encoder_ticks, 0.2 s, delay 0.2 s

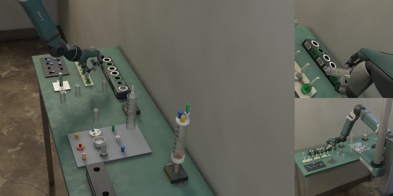R joints -23 55 103 -35 -2, 651 266 96, 34 13 -93, 85 38 36, 7, tips 18 31 106, 18 62 108, 6 44 65. Torso joints 771. Base. Camera 497 -1267 980, 21 81 -56, 98 -21 6
1788,2670,3216,1644,2030,7,18,31,106,18,62,108,6,44,65,771,0,0,2048

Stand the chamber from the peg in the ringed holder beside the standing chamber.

1815,2729,3038,1796,1602,4,18,32,105,19,58,106,6,44,65,771,0,0,2048
